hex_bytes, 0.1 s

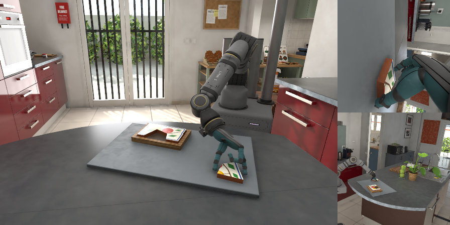R 178 374 548, -17 71 -69, 96 -2 -27, 48, tips 13 -2 105, 13 81 106, 5 37 62. Base. Camera 401, 0 35 94, 100 -1 0

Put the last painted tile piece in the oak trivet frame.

8008008008008008006A37FE7DE7EA80081F7EB800800800800800800
